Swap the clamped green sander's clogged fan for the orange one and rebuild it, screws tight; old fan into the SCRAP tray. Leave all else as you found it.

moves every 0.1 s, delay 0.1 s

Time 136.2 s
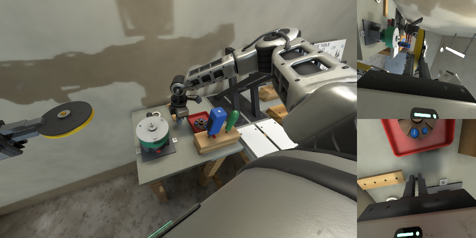C547 R498616347500600500536500407009e560528332 L413559297590500544500400500014e376529208 E470548

R493452495
R488452492
R483455488e491479499
R478460484e487478499
R473465481
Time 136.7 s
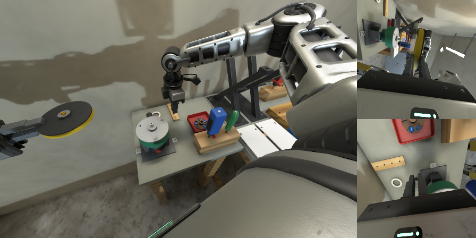C547 R492590343500600500536500407009e561517331 L413559297590500544500400500014e376529208 E470548

R469470478
R463474475
R459479472
R459488471
R463498474e462494496
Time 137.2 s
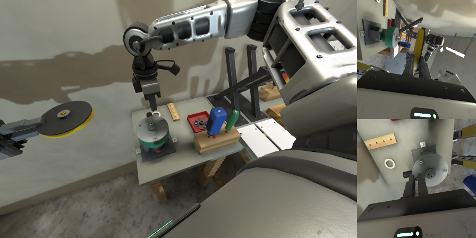C547 R473575329500600500536500407009e546508331 L413559297590500544500400500014e376528208 E470548

R472512481
R483522488
R492523495
R498518499
R500510500
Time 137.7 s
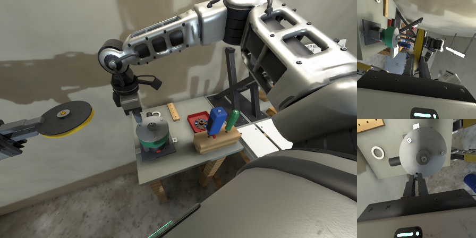C547 R462583321500600500536500407009e531510330 L413559297590500544500400500014e376528208 E470548

hold
hold
hold
R500503500
R500506500
R500507500
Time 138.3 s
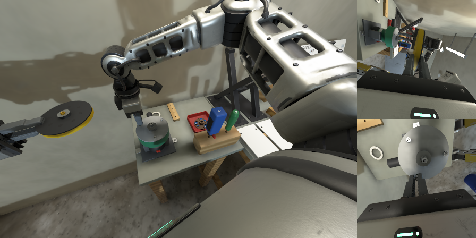C547 R462586321500600500536500407009e531512330 L413559297590500544500400500014e376528208 E470548

R500506500
R500504500
hold
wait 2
R500501500
R500503500500500500512
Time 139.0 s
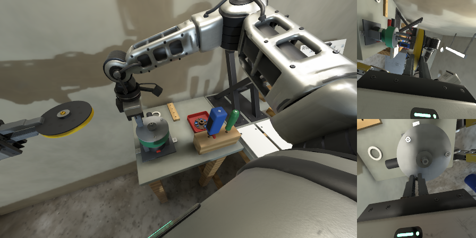C547 R462588321500600500536500407009e530513330 L413559297590500544500400500014e376528208 E470548

hold
hold
hold
hold
hold
R500492500
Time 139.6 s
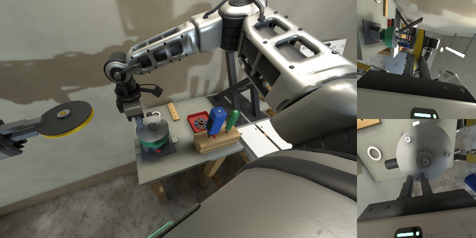C547 R462589321500600500536500407021e530513330 L413559297590500544500400500014e376528208 E470548

R499485501
R494483506
R487486513500501500540
R476498526500501500540
R468510537500502500538
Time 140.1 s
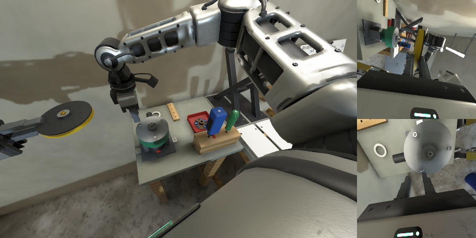C547 R457582325500600500535500406045e529511330 L413559297590500544500400500014e376528208 E470548

R469516542500502500500
R476518543500502500500
R492518542500502501500
R510518540501502501500
R527520538501502500500
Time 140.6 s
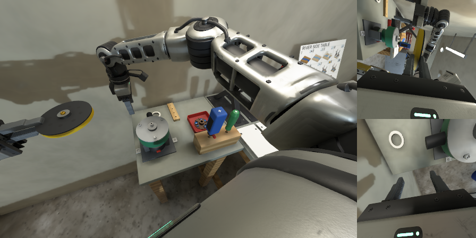C547 R447591348500600499531499405068e514522326 L413559297590500544500400500014e376528208 E470548

R538522535501502500500
R537528529501502500500e525511509
R530535521500502500500e517514505
R520541514
R512542508
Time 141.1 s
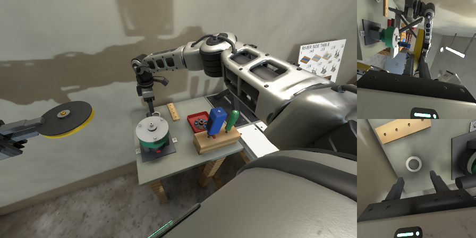C547 R464607364500600500528500404068e524530330 L413559297590500544500400500014e376529208 E470548

R505533504
R501521501
R499510500
hold
R500500500
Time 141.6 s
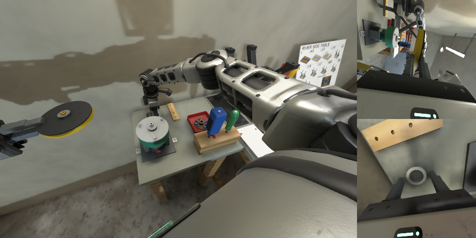C547 R466620365500600500528500404068e523539329 L413559297590500544500400500014e376529208 E470548

hold
R500500500
R500503500
R499507500500501500500
R499508500
R500507500
R500505500
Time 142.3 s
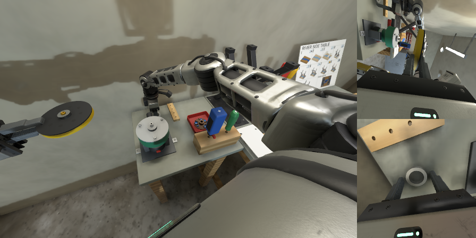C547 R465622365500600500527500404068e522540329 L413559297590500544500400500014e376529208 E470548

hold
hold
R500499500500500500460
R500499500500500500460
R500500500500500500460
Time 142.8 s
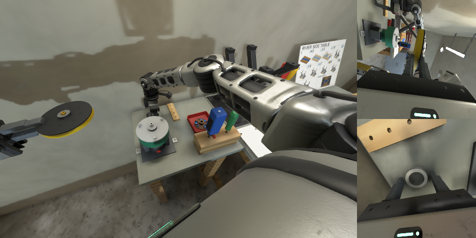C547 R465624365500600500527500404063e521541329 L413559297590500544500400500014e376529208 E470548

R500500500500500500490
R500500500500500500490
R500500500500500500490
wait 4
R500492500
R500482499
R502467497500499500500
R506456494500497500500
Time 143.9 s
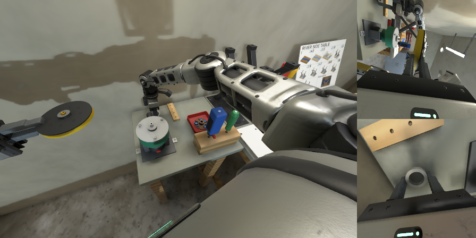C547 R465620365500600500527500404053e522539329 L413559297590500544500400500014e376529208 E470548

R511451487500494500500
R516453478500492500500
R522458468500488500500
R526463461499485500500e541469499
R521465456499484499500e532472496
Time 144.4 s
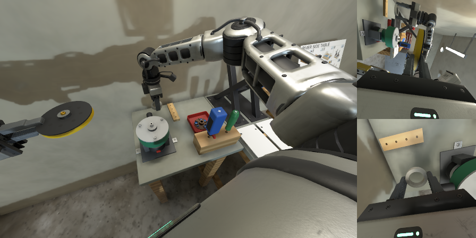C547 R472595356499600501540501408053e539522333 L413559297590500544500400500014e376529208 E470548

R512466453499483499500
R501467450499482499500
R492469450499483499500
R488479456499485499500
R488493464499488500500
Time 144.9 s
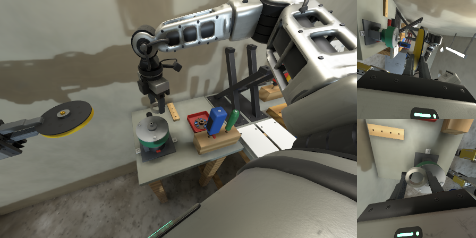C547 R477576330499600501567501426053e548509331 L413559297590500544500400500014e376528208 E470548

R491511476500492500500
R495525487500496500500
R498527495
R500521499
R500511500
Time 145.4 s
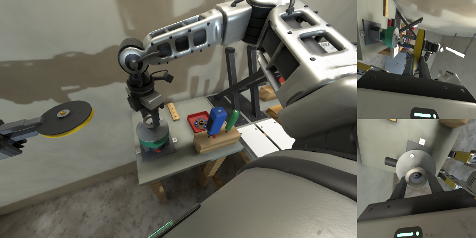C547 R474582318500600500576500435052e542511331 L413559297590500544500400500014e376528208 E470548

hold
R500500500
hold
R500500500
R500502500500499500500
R499505500
R499507500e497500500
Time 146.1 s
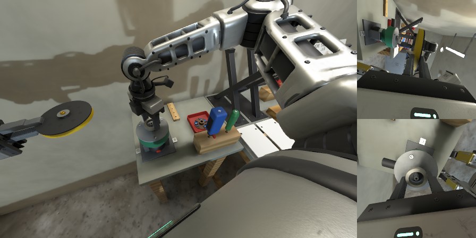C547 R473585318500600500576500435052e542512332 L413559297590500544500400500014e376528208 E470548

R500507500
R500506500
R500506500
hold
R500501500
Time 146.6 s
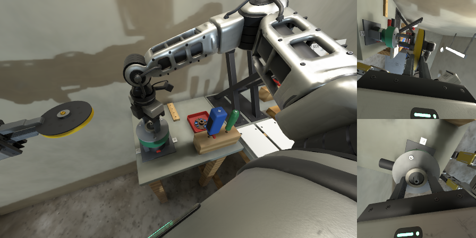C547 R473589318500600500576500436052e541514332 L413559297590500544500400500014e376528208 E470548

hold
hold
R500500500500500500516
hold
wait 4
R500493500
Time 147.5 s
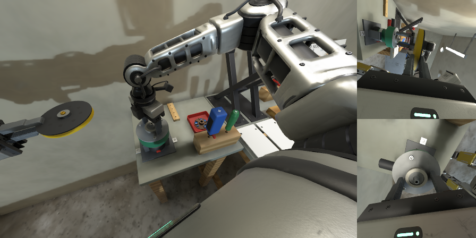C547 R473589318500600500576500435068e541514332 L413559297590500544500400500014e376528208 E470548

R501485500
R507476500500501500500
R515471500500504500503
R530473500500509500500
R544477500500512500500
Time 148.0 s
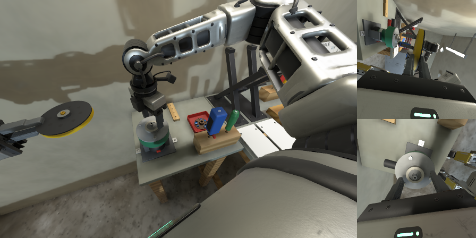C547 R476580318500600500575500433071e546509331 L413559297590500544500400500014e376528208 E470548

R553479501499514500500e556494488
R556480501499515500500e560499483
R557480500500516499500e560504478
R557480500500516499500e557511474
R556480501500515499500e555517471
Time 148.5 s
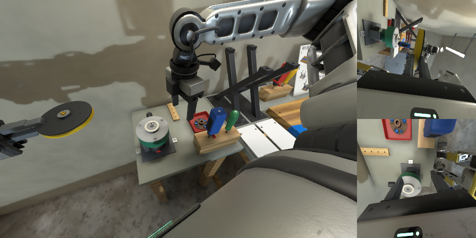C547 R504568319499600500554501416071e577508324 L413559297590500544500400500014e376529208 E470548

R553482501500514499500e547521470
R542492500499512499500e534521475
R528502500499508499500
R515509501500504499500
R506511500
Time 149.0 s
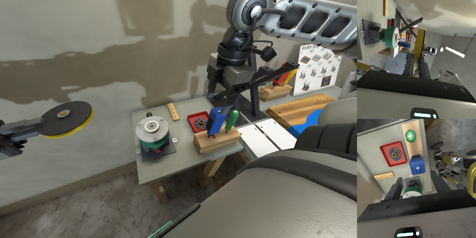C547 R529562319499600500533500406071e600519310 L413559297590500544500400500014e376529208 E470548

R502507500
hold
hold
hold
R501507499500501500500
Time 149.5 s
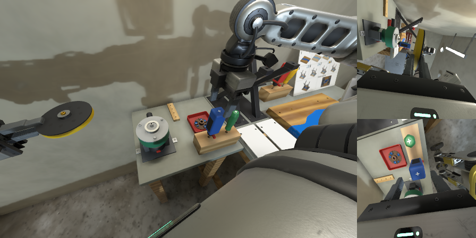C547 R531565320500600500532500405071e601521309 L413559297590500544500400500014e376529208 E470548

R501515499
R501528499500501500500
R501539499
R501540500
R500535500
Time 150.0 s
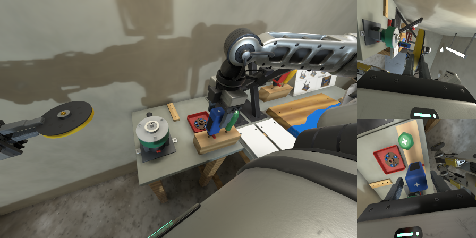C547 R531579319500600500531500405071e602524308 L413559297590500544500400500014e376529208 E470548

R500525500
R500514500
R500506500
hold
hold
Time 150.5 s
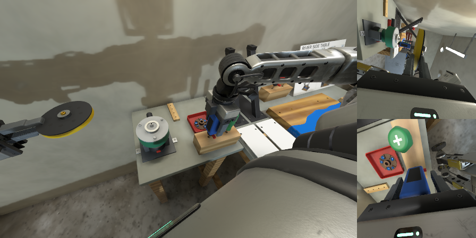C547 R531589319500600500531500405071e602526308 L413559297590500544500400500014e376529208 E470548

R500499500500500500460
R500499500500500500460
R500500500500500500460
R500500499500500500490
R500500499500500500490
R500500500499500500490
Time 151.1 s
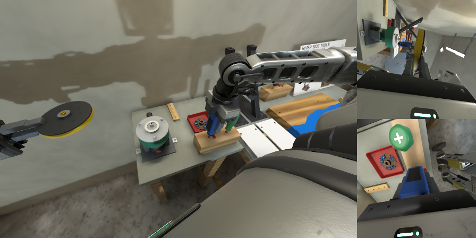C547 R531588319500600500531500405042e602526308 L413559297590500544500400500014e376529208 E470548

hold
hold
R500500499500500500500
hold
hold
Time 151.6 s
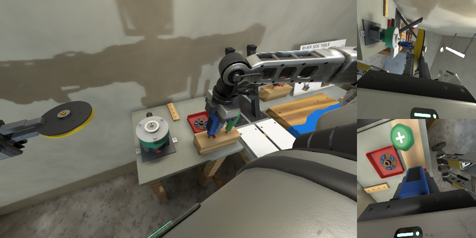C547 R531588319500600500531500405042e602526308 L413559297590500544500400500014e376529208 E470548

R500492500
R500484500
R500473500
R500465499
R500462500
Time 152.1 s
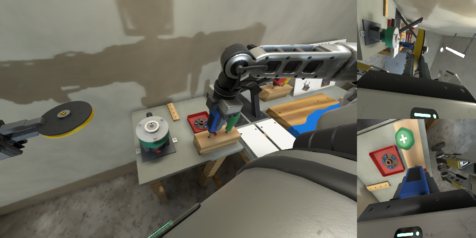C547 R531582319500600500531500405042e602526308 L413559297590500544500400500014e376529208 E470548

R498463500
R492467500e491482507
R482471501
R465475502
R450478502
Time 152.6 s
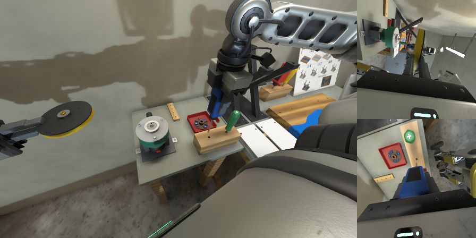C547 R528564319500600500531500405042e598517311 L413559297590500544500400500014e376528208 E470548

R443478502
R441478502
R441478502e442470514
R441478502e442473508
R441477503e442479504
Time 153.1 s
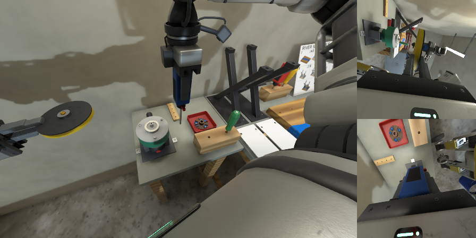C547 R497551320500600500531500405042e569499323 L413559297590500544500400500014e376528208 E470548

R442479503e443485501
R447485502e448490498
R454493502e455496496
R467507502e468503499
R480520502e481508502
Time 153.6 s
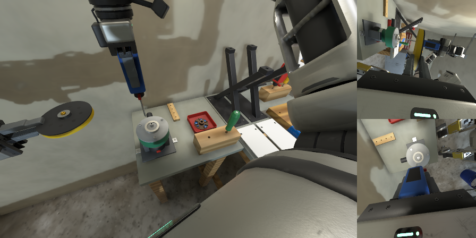C547 R467542320500600500531500405042e539491323 L413559297590500544500400500014e376529208 E470548

R492522502e492508504
R498517502e498507504
R500508501e500504502
Re500501500
R500499500
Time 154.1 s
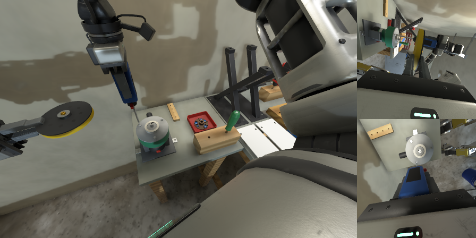C547 R461551321500600500531500405042e533495324 L413559297590500544500400500014e376529208 E470548

hold
R501500500
R501503499
R501506499
R500507499
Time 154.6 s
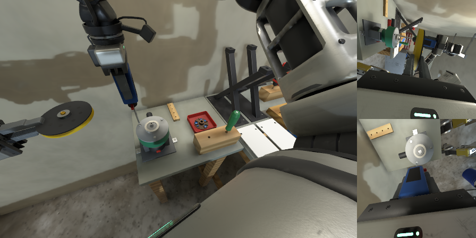C547 R461553320500600500531500405042e534495324 L413559297590500544500400500014e376528208 E470548

R500506500
R500506500
R500507500
hold
hold
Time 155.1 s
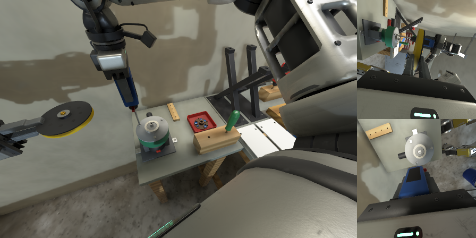C547 R461554321500600500531500405042e533496325 L413559297590500544500400500014e376529208 E470548

hold
hold
hold
R500507500
hold
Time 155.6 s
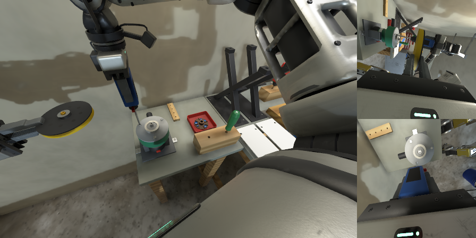C547 R461555321500600500531500405042e533496325 L413559297590500544500400500014e376529208 E470548

R500508500
R500508501
hold
R500509501
hold
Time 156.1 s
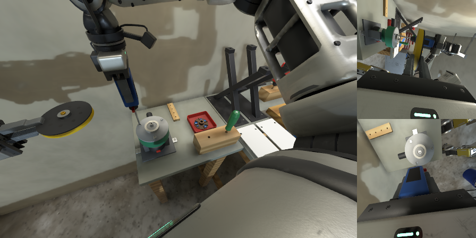C547 R461555321500600500531500405042e533496325 L413559297590500544500400500014e376529208 E470548

R500510500
hold
R500510501
R500511501
hold
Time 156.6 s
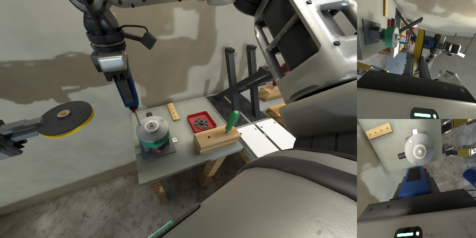C547 R461555321500600500531501405042e533496325 L413559297590500544500400500014e376529208 E470548

hold
hold
hold
hold
hold
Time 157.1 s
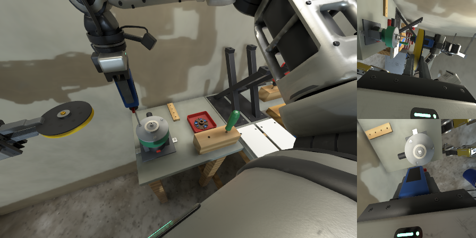C547 R461555321500600500531500405042e533497325 L413559297590500544500400500014e376529208 E470548

hold
hold
hold
hold
hold
hold
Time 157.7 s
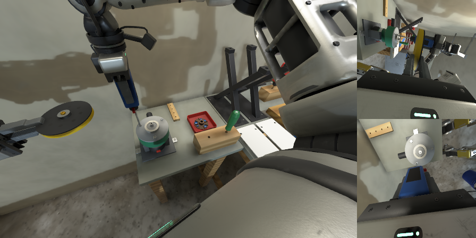C547 R461556320500600501533501406042e533497325 L413559297590500544500400500014e376529208 E470548

hold
R500502501499500500500
R500495501499498500500
R502487499500498500500
R506481494500498500500
R517487485500500500500
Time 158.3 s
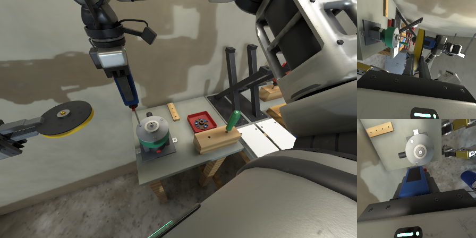C547 R462552320500600500535500406042e534496325 L413559297590500544500400500014e376528208 E470548

R526495477500502500500
R531498473500503500500e527491497
R530499474500503500500e525492496
R521502482500502499500e517496498
R511504491
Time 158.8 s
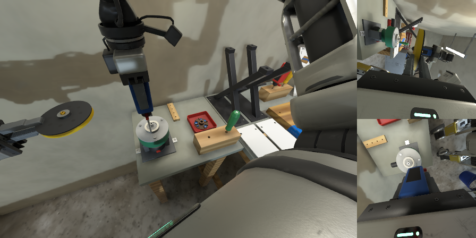C547 R476550308499600500532501405042e546492324 L413559297590500544500400500014e376528208 E470548

R504503496499501499500
hold
R500499500
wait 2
R500502500501500501500
R499506500
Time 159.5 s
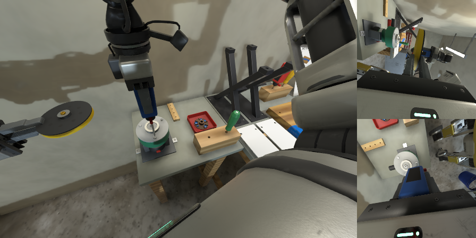C547 R478552306500600500531500405042e548492324 L413559297590500544500400500014e376528208 E470548

R500507500
R500507500
R500506500
R500507501
hold
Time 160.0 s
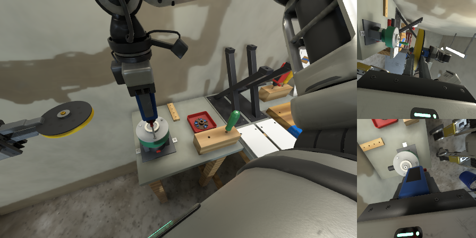C547 R478554307500600500531500405042e548493325 L413559297590500544500400500014e376529208 E470548

hold
R500507501
hold
hold
R500507501
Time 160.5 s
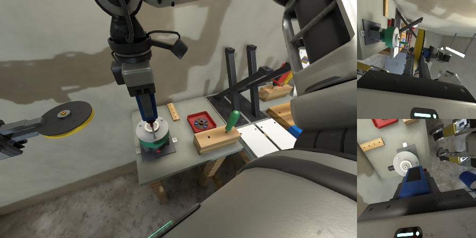C547 R478555307500600500531500405042e548493325 L413559297590500544500400500014e376529208 E470548

R500508501
hold
R500508501
R500509501
hold
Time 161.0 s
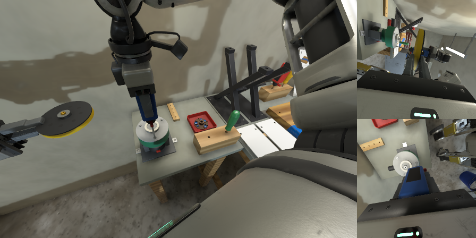C547 R478555307500600500531501405042e548493325 L413559297590500544500400500014e376529208 E470548

R500509501
R500509501
R500510501
hold
R500510501
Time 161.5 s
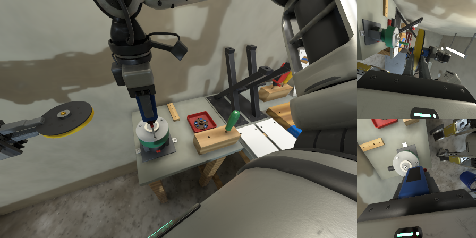C547 R478555307500600501531501405042e547493325 L413559297590500544500400500014e376529208 E470548

R500511501
hold
hold
hold
hold
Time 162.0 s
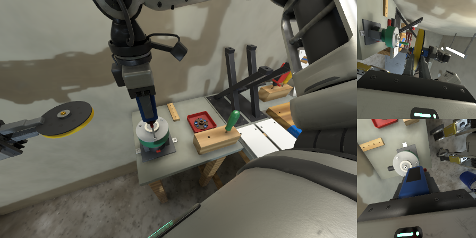C547 R478556307500600501531501405042e547494325 L413559297590500544500400500014e376529208 E470548

hold
hold
hold
hold
hold
